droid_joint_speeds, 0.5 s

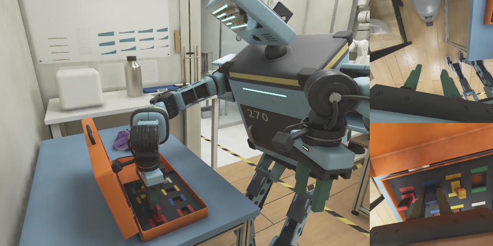R joints 103 11 -78 67 73 -92 64, 592 -52 844, 0 0 -100, -17 -99 0, 25. L joints 129 65 -88 121 100 -98 27, 421 302 998, 0 0 -100, -50 -87 0, 44. Torso joints 395. Base. Camera 832 462 1293, -55 -76 -34, -80 59 -3

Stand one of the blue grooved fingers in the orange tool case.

[-0.03, -0.01, -0.01, -0.02, -0.02, 0.03, -0.01, 0.85, 0.00, 0.00, 0.00, 0.00, 0.00, 0.00, 0.00, 0.60, 0.000, 0.000, 0.000, 0.000]
